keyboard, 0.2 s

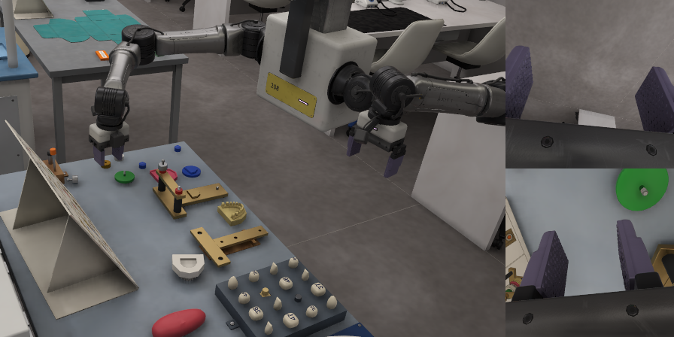R -299 843 1366, -5 100 4, 71 1 70, 46. L 345 602 1082, 0 100 0, -68 0 74, 94. Base. Camera 948, 7 52 85, 99 -13 0

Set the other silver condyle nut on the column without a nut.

R> a12 f6 q8
